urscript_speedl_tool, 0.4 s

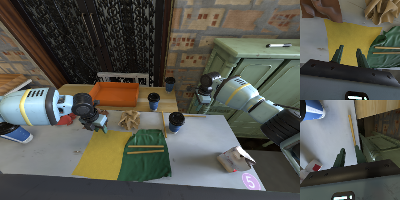R 305 495 432, -1 100 -1, 5 1 100, 30. L -266 500 268, 0 100 0, 98 0 -18, 40. Base. Head 3 45. Camera 630, 0 71 71, 100 0 0

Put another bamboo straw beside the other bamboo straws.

speedl(in_tool([-0.027, 0.039, 0.162, 0.00, 0.00, 0.00]), a=5) # right
rq_move(185) # right
speedl(in_tool([0.000, 0.000, 0.000, 0.00, 0.00, 0.00]), a=5) # left
rq_move(162) # left
set_base([0.000, 0.000, 0.000])
set_head([0.00, 0.00])
